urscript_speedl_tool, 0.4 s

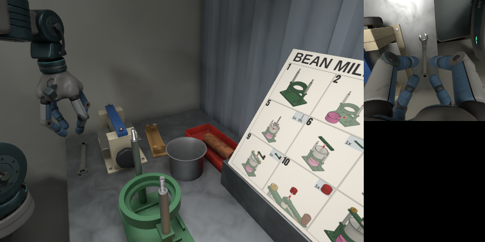R -320 296 525, 0 100 1, -90 0 44, 37, tips 0 -28 157, 28 0 157, 0 28 158, -28 0 157. Base. Camera 431, -1 48 88, 100 2 0

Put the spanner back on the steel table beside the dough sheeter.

speedl(in_tool([0.001, 0.000, -0.094, 0.00, 0.00, 0.00]), a=5)
rq_move(196)
set_thumb([0.000, 0.000, 0.000])
set_index([0.000, 0.000, 0.000])
set_middle([0.000, 0.000, 0.000])
set_ring([0.000, 0.000, 0.000])
set_base([0.000, 0.000, 0.000])
